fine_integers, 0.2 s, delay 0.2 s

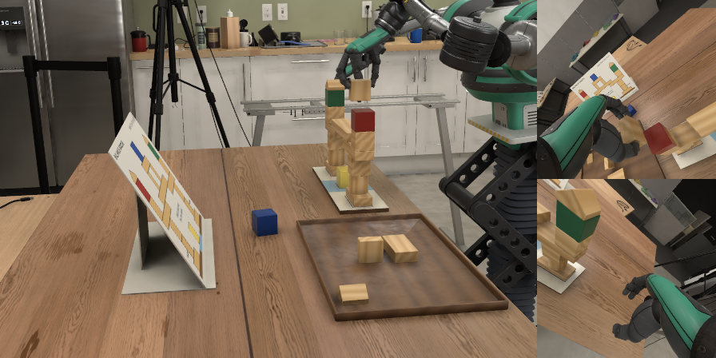R 330 -520 204, -1 0 -100, 100 0 -1, 56, tips 15 11 125, 24 82 126, 6 82 126, -10 40 66, -22 39 60. L 427 50 341, 1 0 -100, -100 -1 -1, 46, tips 15 -16 124, 24 -77 125, 7 -77 125, -10 -43 56, -22 -42 51. Base. Camera 816 1699 580, -9 -96 -28, -99 10 -2
32995,-51966,20441,-22216,-22129,61,5582,1499,1139,12453,2375,8220,12552,614,8222,12552,-994,4029,6593,-2174,3879,5958,42728,5013,34066,-22313,22044,-45,4603,1543,-1577,12449,2377,-7670,12531,661,-7691,12549,-1012,-4259,5575,-2192,-4166,5067,0,0,0

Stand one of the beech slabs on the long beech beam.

32995,-51975,20414,-22208,-22126,45,5562,1512,1082,12454,2373,8170,12553,610,8213,12554,-1002,4056,6521,-2155,3880,5963,42372,-4821,33567,-22228,22111,-64,3154,1625,-3020,12251,2352,-6996,12446,635,-6955,12406,-1025,-4282,5553,-2151,-4167,5061,20,-22,-2
